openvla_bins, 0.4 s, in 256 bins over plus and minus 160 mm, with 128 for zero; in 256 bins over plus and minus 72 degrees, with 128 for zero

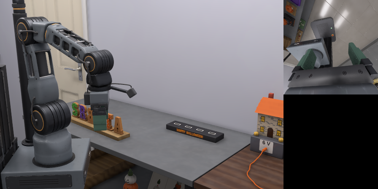R -128 83 1136, 1 96 26, 5 26 -96, 94. Base. Camera 679, -2 -96 -26

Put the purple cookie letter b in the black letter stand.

128 128 128 128 128 128 255 160 132 153
